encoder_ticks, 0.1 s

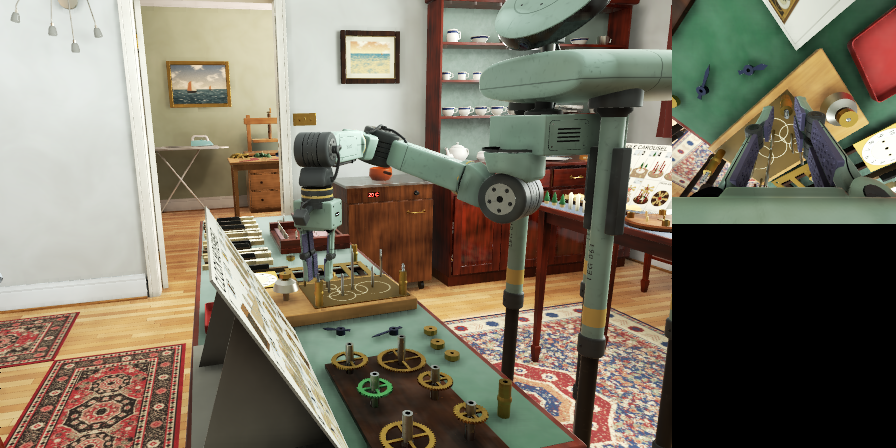R joints 57 106 -82 113 -72 91 5, 667 11 108, 0 0 -100, 79 -62 0, 26. Torso joints 617. Base. Camera 865 943 415, -24 -95 -22, -97 25 -2
2699,3251,1114,3330,1225,3084,2103,26,617,0,0,2048

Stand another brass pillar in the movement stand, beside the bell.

2666,3290,1166,3325,1280,3115,2115,26,617,0,0,2048
